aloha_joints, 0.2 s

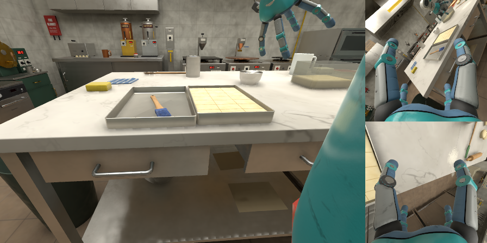R joints 54 115 -55 118 -87 115 18, 223 -593 196, -44 -43 -79, -89 11 44, 126, tips 0 -73 123, 73 0 123, 0 73 123, -73 0 123. L joints 24 29 1 121 -78 69 -126, 402 127 227, 13 -99 -7, -99 -13 -2, 126, tips 0 73 123, 73 0 123, 0 -73 123, -73 0 123. Torso joints 462. Camera 137 -69 185, 59 -67 -45, -75 -66 0
[0.425, 0.515, 0.012, 2.108, -1.356, 1.205, -2.205, 1.00, 0.000, 0.073, 0.123, 0.073, 0.000, 0.123, 0.000, -0.073, 0.123, -0.073, 0.000, 0.123, 0.939, 2.005, -0.953, 2.056, -1.519, 2.003, 0.308, 1.00, 0.000, -0.073, 0.123, 0.073, 0.000, 0.123, 0.000, 0.073, 0.123, -0.073, 0.000, 0.123, 0.462]

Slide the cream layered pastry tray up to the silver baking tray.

done
